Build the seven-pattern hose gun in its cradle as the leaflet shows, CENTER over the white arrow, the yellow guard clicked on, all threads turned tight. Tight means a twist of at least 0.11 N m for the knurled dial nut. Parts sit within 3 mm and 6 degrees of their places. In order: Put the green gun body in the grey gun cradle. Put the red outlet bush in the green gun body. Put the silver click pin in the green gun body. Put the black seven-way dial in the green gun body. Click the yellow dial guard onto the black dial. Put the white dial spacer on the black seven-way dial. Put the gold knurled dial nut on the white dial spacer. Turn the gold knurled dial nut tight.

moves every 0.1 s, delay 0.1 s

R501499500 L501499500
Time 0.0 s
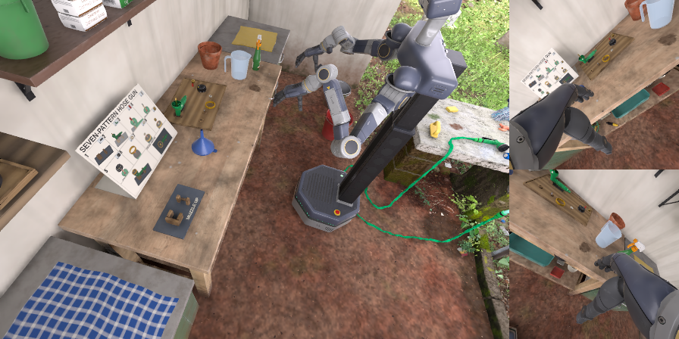C554 R596696578500600500405500530096t515488623i521606624m504606625r487607622l472604602e665679625 L559686477500600500595500470096t515512623i521394624m504394625r487393622l472396602e614683416

B502501502
B507503507
B513506515
B520509523
B526512530
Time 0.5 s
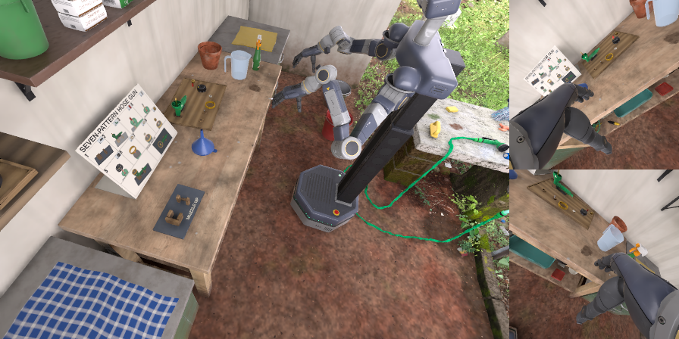C554 R590695574500600500404500527096t515488623i521606624m504606625r487607622l472604602e659679624 L557685473500600500596500473096t515512623i521394624m504394625r487393622l472396602e613683414

B532515536
B537518542
B542521547
B545523552
B549524556
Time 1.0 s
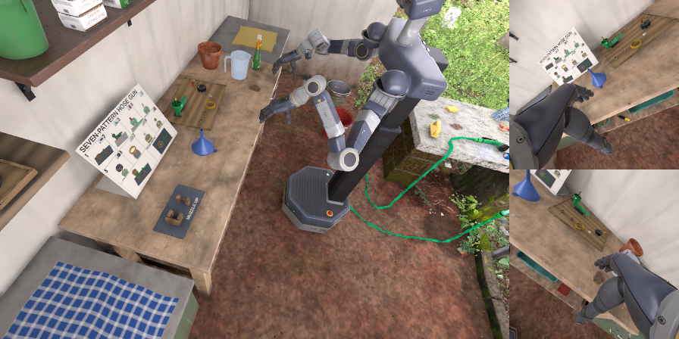C554 R558696552500600500401500511096t515488623i521606624m504606625r487607622l472604602e622679614 L541686447500600500599500489096t515512623i521394624m504394625r487393622l472396602e607683399

B552526559
B554527562
B555528563
B555528564
B555529563
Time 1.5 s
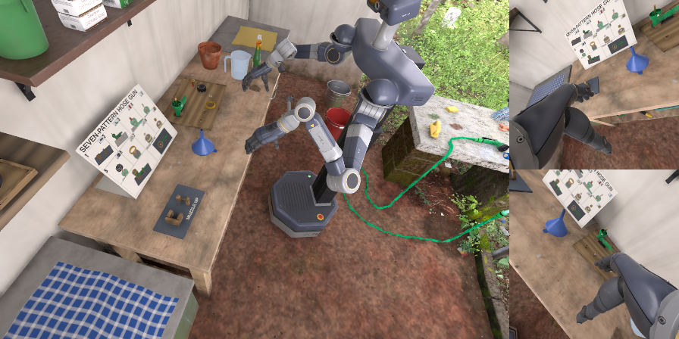C554 R519696511500600500401500488096t515488623i521606624m504606625r487607622l472604602e568679586 L527686405500600500599500512096t515512623i521394624m504394625r487393622l472396602e603683374

B554528562
B552527560
B550525558
B547523554
B543521549
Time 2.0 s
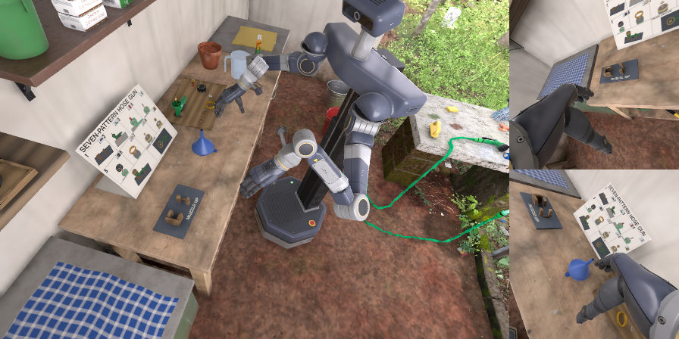C554 R491696462500600500406500465096t515488623i521606624m504606625r487607622l472604602e520679546 L524686360500600500594500535096t515512623i521394624m504394625r487393622l472396602e605683348

B538519544
B533516538
B528513532
B522510525
R501500503 L501499503 B516507518
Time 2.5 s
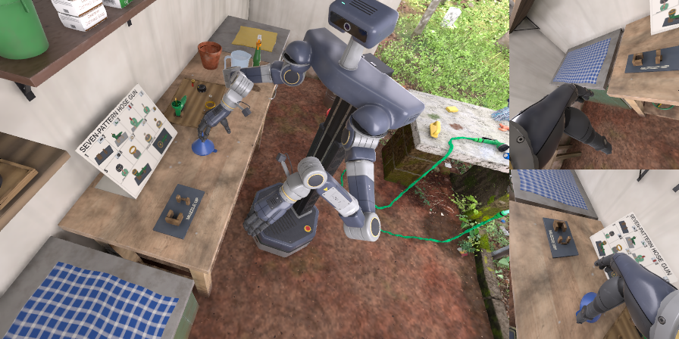C554 R480696427500600500413500451096t515488623i521606624m504606625r487607622l472604602e494679513 L527686332500600500587500549096t515512623i521394624m504394625r487393622l472396602e609683331

B509504510
hold
hold
hold
hold
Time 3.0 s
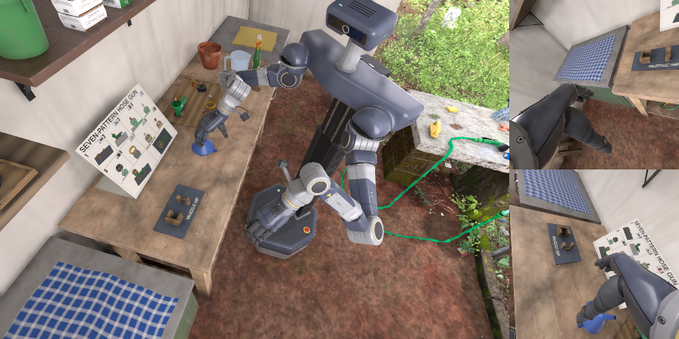C554 R478695422500600500414500449096t515488623i521606624m504606625r487607622l472604602e489679505 L528686328500600500586500551096t515512623i521394624m504394625r487393622l472396602e611683327

hold
hold
hold
hold
hold
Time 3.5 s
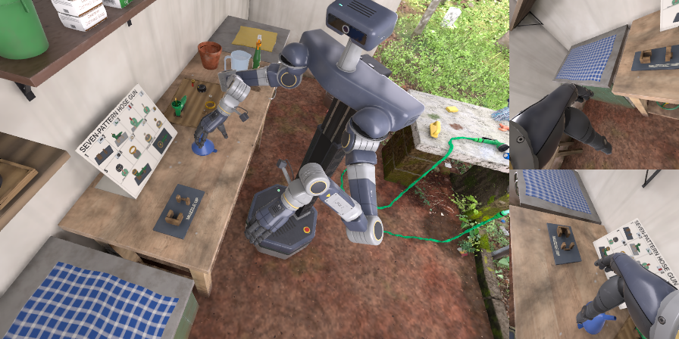C554 R478696422500600500414500449096t515488623i521606624m504606625r487607622l472604602e489679505 L528686328500600500586500551096t515512623i521394624m504394625r487393622l472396602e611683327

R501502501e500503500 L501502501e499503500
R500510500e500510499 L500510501e499510500
R500518500e500518500 L500518500e499517500
R501523501e501522500 L501523500e500522501
R501525501e502524501 L501525501e501524502
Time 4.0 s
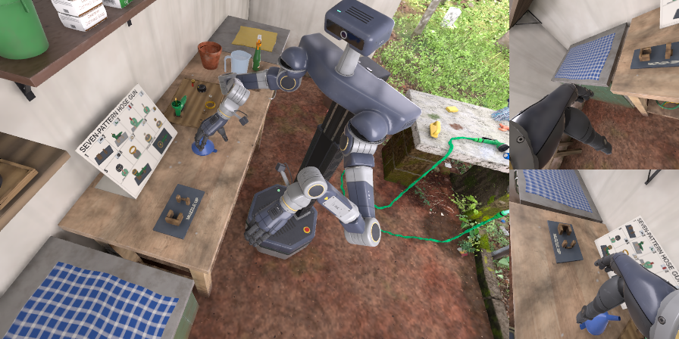C554 R478702422500600500414500449096t515488623i521606624m504606625r487607622l472604602e489684505 L528692328500600500586500551096t515512623i521394624m504394625r487393622l472396602e611687327

R501522501e501522500 L501522501e500522501
R501519501e500520500 L501518501e499520500
R501518501e499519500 L501517501e499518499
R501517501e499519499 L501517501e498518499
R501513501e497516498 L501513501e497515498
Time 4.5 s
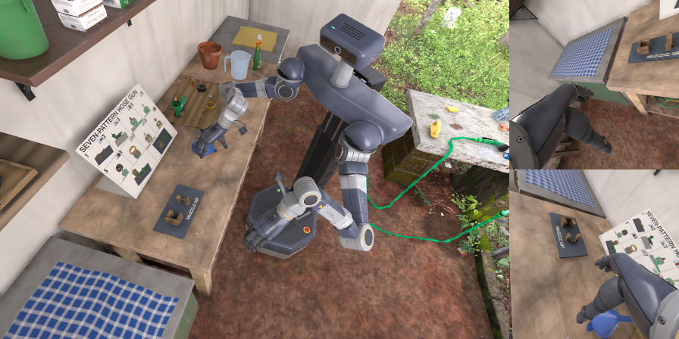C554 R478714422500600500414500449096t515488623i521606624m504606625r487607622l472604602e490696506 L528704328500600500586500551096t515512623i521394624m504394625r487393622l472396602e611699328

hold
hold
L501500501
hold
hold
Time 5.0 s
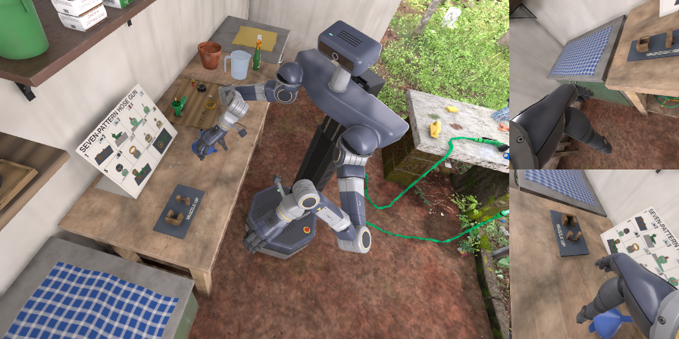C554 R478716422500600500414500449096t515488623i521606624m504606625r487607622l472604602e489700505 L528706328500600500586500551096t515512623i521394624m504394625r487393622l472396602e611703327

hold
Rr500499500
Ri501500500m501500500r500480501l501492504
Ri502500500m502500500r501448487l503463506
Ri502500500r502439457l507440486
Rr502461448l506449460
Rr502489463l506477456
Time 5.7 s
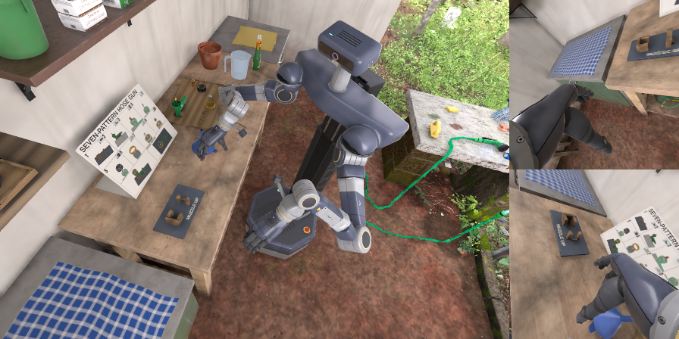C554 R478716422500600500414500449096t515488623i523605624m506606625r489552604l473561606e489700505 L528707328500600500586500551096t515512623i521394624m504394625r487393622l472396602e611703327

Rr501499489l501497473
Rr500500498l500501490
R500499502t500504501i500493501m500496500r500500497l500500496
R496495509500502500500t500512501i500485501m500488500
R491490518500504500500t500511501i500486500m500488500l500500499
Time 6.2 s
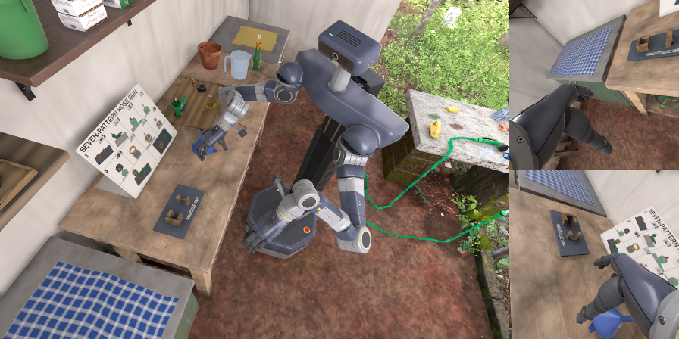C554 R478716423500600500414500449096t515491624i523600625m506603625r490540567l479539560e489700506 L528707328500600500586500551096t515512623i521394624m504394625r487393622l472396602e611703327

R486484529500506500500t500512500i501489500m500488500
R481480537500508500500t500512500i501488500m500488500
R479481541500508500500t500513500i500489500m500488500e509493526
R479485542500509500500t500511500i500495500m501489500e512494528
R478489543500509500500t500504500i500497500m501495500e515498526
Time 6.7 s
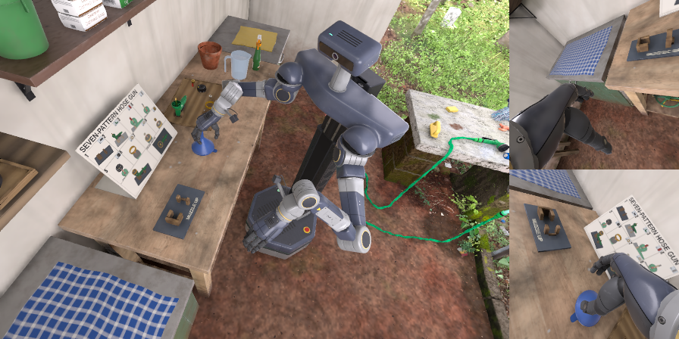C554 R469708438500600500408500460058t515509624i524580625m506584625r490540566l479539559e492697516 L528707328500600500586500551096t515512623i521394624m504394625r487393622l472396602e611704327

R478493544500509500500t500503500m500496500e517501523
R477497545500509500500t500503500i500497500e518502522
R477499545501509500500t501516498i499491499m499491498r500500498l500500498e518502521
R477500545501509501500t500504500i500498500m500498500r499500500l501500500e517503517
R477500544500509501500t499496500i500503500m500502500r500500501l500500501e516503514
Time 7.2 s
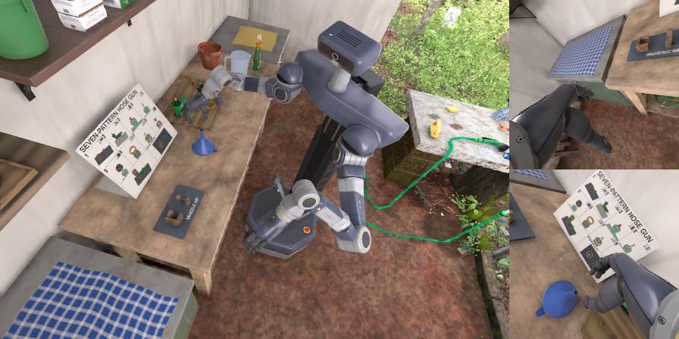C554 R455705462501600500403501476040t516520624i524574625m506575625r490540566l479539559e502697530 L528707328500600500586500551096t515512623i521394624m504394625r487393622l472396602e611704327

R477501544500508500500t499492501r500500501e515502513
R477502545500509500500e513501511
R477504545500509501500e512501509
R478506544501509501500e511501508
R478507544501509500500e508500506
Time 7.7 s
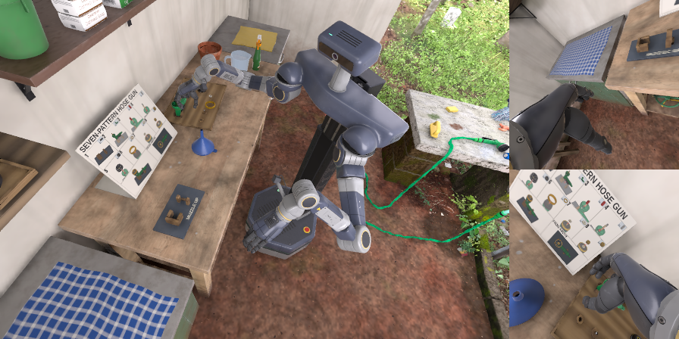C554 R440706486500600499400500493046t515516625i524577625m506577625r490540566l478539560e510699537 L528707328500600500586500551096t515512623i521394624m504394625r487393622l472396602e611704327

R478508544500509500500e506500505
R478508544500509501500e504499504
R478508543500509501500e502498502 L501499500
R478507542500508501500e499496501
R480508539501508501500e497496500
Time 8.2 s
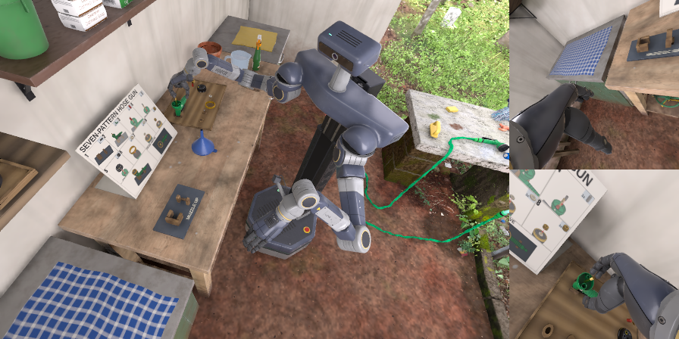C554 R426711510501600499401501510046t515516625i524577625m506577625r490540566l478539560e513698540 L528706328500600500586500551096t515512623i521394624m504394625r487393622l472396602e610703327

R488511524e499501499
R496513509500502501500
R500509502
hold
hold
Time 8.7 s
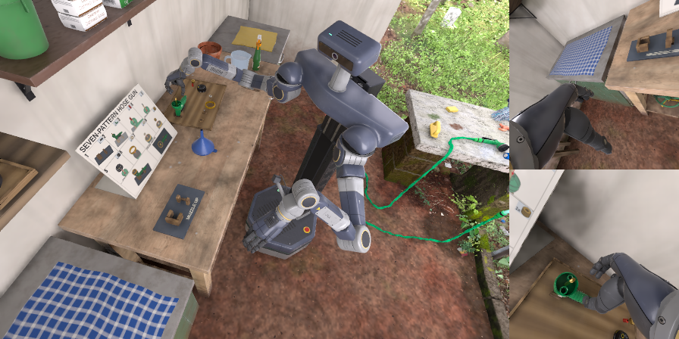C554 R419717522500600500402500518046t515516625i524577625m506577625r490540566l478539560e513699540 L528706328500600500586500551096t515512623i521394624m504394625r487393622l472396602e610703327

hold
hold
R502498499
R503498499
hold
hold
